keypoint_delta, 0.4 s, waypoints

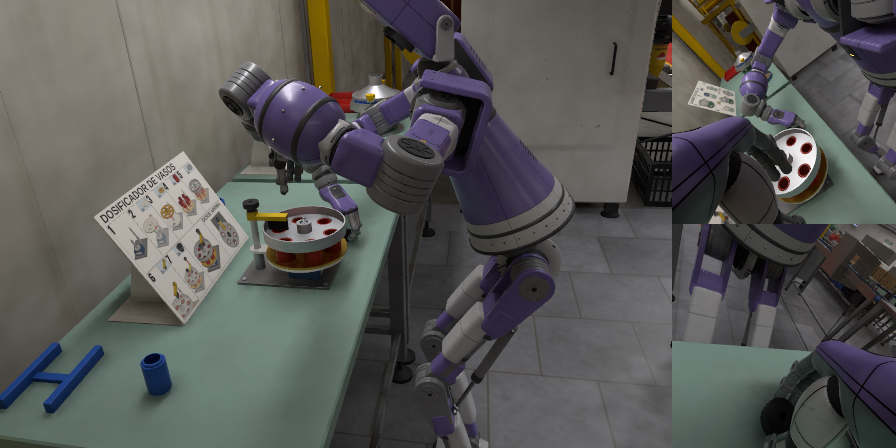R -21 690 1380, 0 100 0, 59 0 -81, 34, tips 15 22 125, 23 71 125, 6 70 125, -10 40 66. L -119 380 995, 0 100 -1, -23 -1 -97, 45, tips 15 -17 124, 23 -77 125, 6 -77 125, -10 -40 66. Base. Camera 713, -3 43 90, 100 8 0

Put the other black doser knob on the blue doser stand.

R500466500509500487491500513t501512497i500494499m500494498r500500496 L500500500501500504499500496t500500500i500500500r500500500
